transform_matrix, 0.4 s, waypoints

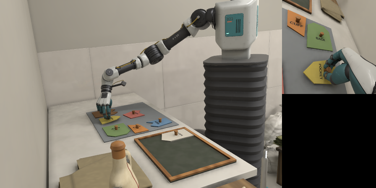R 367 -634 35, 0 0 -100, 95 31 0, 7, tips 15 35 124, 24 56 125, 7 58 125, -9 41 61, -21 40 55. Base. Camera 1411 165 483, -85 -47 -25, -46 88 -8
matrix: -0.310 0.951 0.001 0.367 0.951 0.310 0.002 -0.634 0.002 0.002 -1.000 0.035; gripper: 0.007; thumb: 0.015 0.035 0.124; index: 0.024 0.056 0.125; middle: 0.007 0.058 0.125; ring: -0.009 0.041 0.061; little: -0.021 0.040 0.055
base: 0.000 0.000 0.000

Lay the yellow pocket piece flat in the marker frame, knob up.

matrix: -0.310 0.951 0.002 0.386 0.951 0.310 0.003 -0.599 0.002 0.003 -1.000 0.085; gripper: 0.000; thumb: 0.016 0.039 0.123; index: 0.023 0.054 0.124; middle: 0.007 0.056 0.124; ring: -0.010 0.041 0.061
